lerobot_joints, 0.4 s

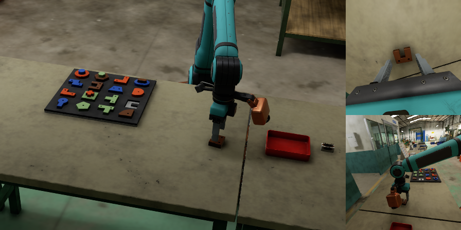R joints -3 15 91 0 74 -70, 799 41 47, 0 0 -100, -96 29 0, 64. Camera 2238 -70 1040, -84 -2 -55, -7 100 6
{"j1.pos": -3.2, "j2.pos": 14.9, "j3.pos": 91.2, "j4.pos": 0.0, "j5.pos": 73.8, "j6.pos": -70.1, "grip.pos": 58}

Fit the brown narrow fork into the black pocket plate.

{"j1.pos": -3.2, "j2.pos": 15.0, "j3.pos": 91.3, "j4.pos": -0.1, "j5.pos": 73.6, "j6.pos": -70.0, "grip.pos": 58}
